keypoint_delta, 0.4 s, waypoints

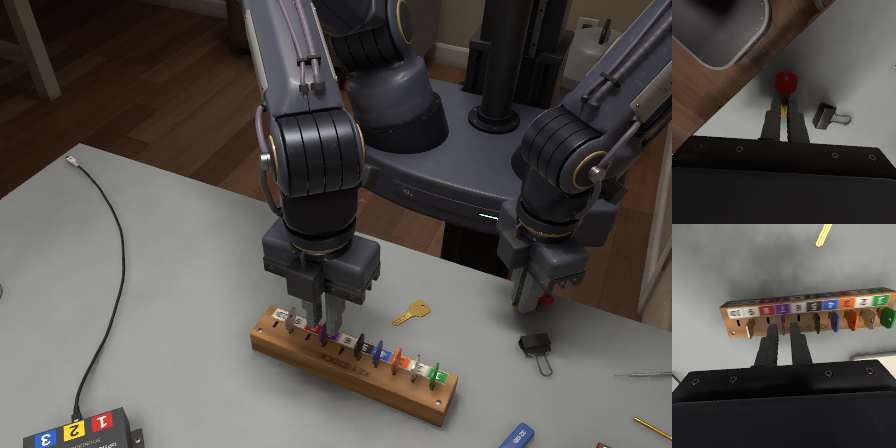R -21 531 436, 0 100 0, 90 0 -45, 14. L 227 582 508, 0 100 0, 31 0 -95, 7. Camera 609, -1 67 74, 100 1 0

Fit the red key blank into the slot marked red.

R502456534555501473553483474 L494457484470499530458493506
